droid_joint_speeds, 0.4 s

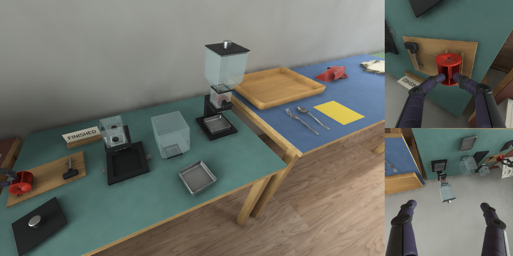R joints 66 120 -42 115 -35 47 24, 339 -438 441, 69 56 -46, -47 83 30, 126, tips 0 -74 146, 0 74 147. L joints 86 63 -122 37 -33 48 32, 454 620 68, 44 -28 -86, -42 78 -47, 14, tips 0 16 147, 0 -15 147. Torso joints 452. Base. Camera 107 -4 589, 75 -4 -66, -6 -100 0

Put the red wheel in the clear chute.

[0.00, 0.00, 0.00, 0.00, 0.00, 0.00, 0.00, 0.00, 0.000, 0.000, 0.000, 0.000, 0.000, 0.000, -0.05, -0.01, 0.03, -0.02, 0.05, 0.01, 0.02, 0.89, 0.000, 0.000, 0.000, 0.000, 0.000, 0.000, 0.000, 0.000, 0.000, 0.000]
